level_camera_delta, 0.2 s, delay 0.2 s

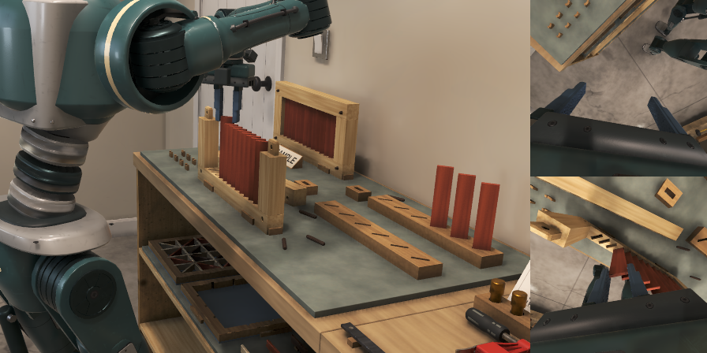R -74 284 1485, 0 100 0, 94 0 -35, 31. L -408 212 1636, 0 100 0, -44 0 -90, 110. Base. Camera 484, 1 27 96, 100 -4 0

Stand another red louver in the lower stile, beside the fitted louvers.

R500513500500500500470 L500500500
